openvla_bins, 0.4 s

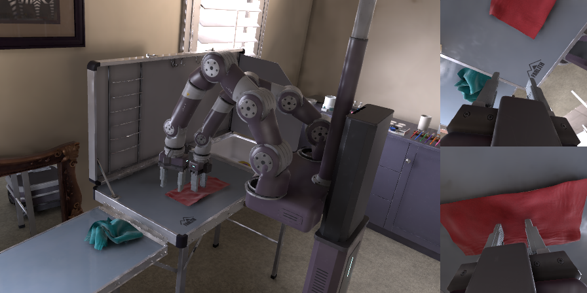R -90 166 1629, -10 92 37, -59 24 -77, 45. L -172 139 1397, -10 92 38, 94 22 -28, 56. Base. Camera 1580, 11 -92 -37

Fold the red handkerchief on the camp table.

128 130 129 128 128 128 122 128 128 128 128 128 128 152 128 128 128
